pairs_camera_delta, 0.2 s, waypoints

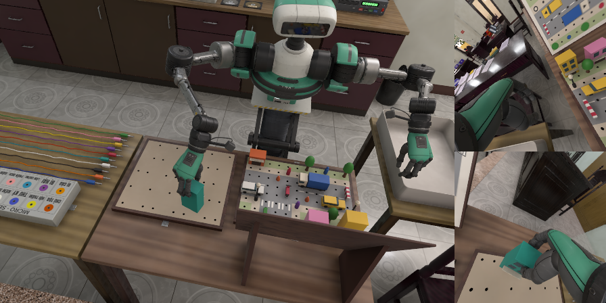R -117 119 992, -6 68 73, -49 62 -61, 38, tips 15 21 124, 23 73 126, 6 73 125, -10 41 57, -21 40 52. L 601 61 1034, -5 68 73, 1 -73 68, 25, tips 15 -27 124, 24 -67 125, 7 -67 125, -10 -40 66, -22 -39 60. Base. Camera 1790, 5 -68 -73

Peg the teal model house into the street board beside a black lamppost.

R: position x=+26 y=-3 z=-1 rotation rx=-0.4 ry=+6.5 rz=+6.9 grip=-15 thumb thumb_x=+1 thumb_y=+21 thumb_z=-5 index index_x=-1 index_y=-11 index_z=-2 middle middle_x=-1 middle_y=-11 middle_z=-3 ring ring_x=-1 ring_y=+1 ring_z=-1 little little_x=+0 little_y=+0 little_z=+0 | L: position x=+0 y=-1 z=+0 grip=+1 thumb thumb_x=+0 thumb_y=+0 thumb_z=+0 index index_x=+0 index_y=+0 index_z=+0 middle middle_x=+0 middle_y=+0 middle_z=+0 ring ring_x=+0 ring_y=+0 ring_z=+0 little little_x=+0 little_y=+0 little_z=+0 | base forward=+0 left=+0 turn_left=+0.0
